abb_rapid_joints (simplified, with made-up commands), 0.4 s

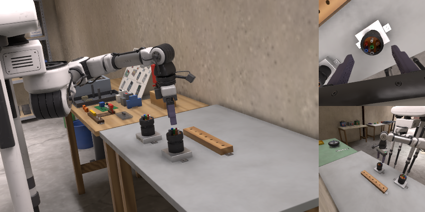R joints -73 93 79 125 -96 -96 141, 632 72 1005, 5 1 -100, -23 -97 -2, 77. Torso joints 674. Base. Camera 212 -1230 1408, 27 93 -25, 95 -31 -11
MoveAbsJ [-73.0,93.0,79.3,125.1,-96.1,-95.8,141.0], v10, fine, tool0;
g_MoveTo 76.6;
Set_torso [673.9];
Set_base [0.0,0.0,0.0];

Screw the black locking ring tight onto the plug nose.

MoveAbsJ [-77.7,97.1,68.0,132.6,-96.8,-95.2,136.7], v200, fine, tool0;
g_MoveTo 80.4;
Set_torso [674.9];
Set_base [0.0,0.1,0.0];
